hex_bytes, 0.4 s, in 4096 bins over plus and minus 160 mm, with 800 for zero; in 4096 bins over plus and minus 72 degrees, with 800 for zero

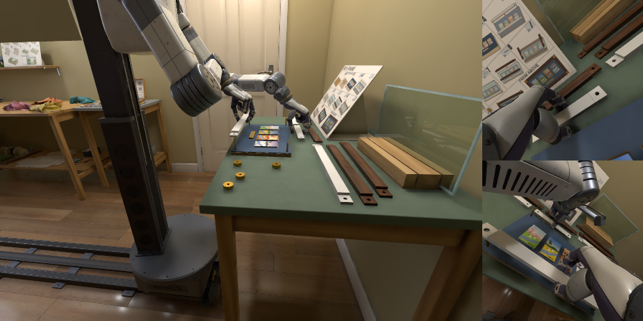R 1 194 867, 0 100 0, 98 0 -18, 21, tips 15 29 124, 24 65 125, 7 65 125, -11 43 56, -22 41 51. L 238 263 909, 1 100 1, -99 1 14, 32, tips 15 -23 124, 24 -70 126, 6 -70 125, -10 -41 66, -21 -39 59. Base. Camera 1078, -1 40 92, 100 3 0

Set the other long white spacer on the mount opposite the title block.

8117FD8AD7F97E6801F017F77E88018008008007FA80D801800800800800800800800800800800800800AAC800800800800800800800800800800800800800800800800800800
